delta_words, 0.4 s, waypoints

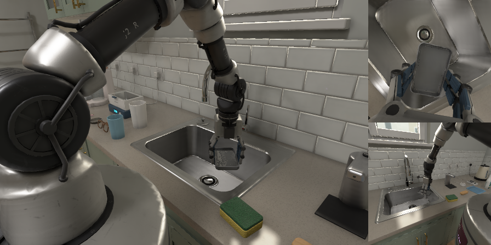R 129 433 695, 0 100 10, 100 1 -5, 80. Camera 1330, -2 39 92, 100 4 0

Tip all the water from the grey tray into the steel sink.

R left 13 down 23 away 4 tipnear 5 ccw 2 tipright 9 close 10
